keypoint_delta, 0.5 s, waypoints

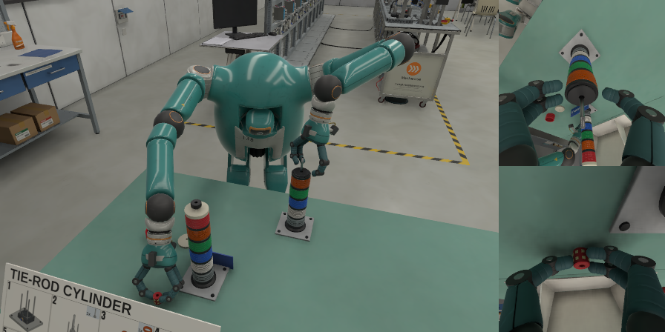R -224 736 517, -3 86 -50, 98 -6 -16, 17, tips 0 -19 130, 12 14 131, -12 16 131. L 170 525 807, -17 98 -14, 50 -4 -87, 54, tips 0 38 137, 12 -33 132, -12 -34 134. Base. Camera 746, 0 54 84, 100 -1 0

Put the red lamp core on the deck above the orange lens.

R500501500517499497484501503t500507497i500494497m500495498 L625473575494497490475494489t500499497i500498503m500499502
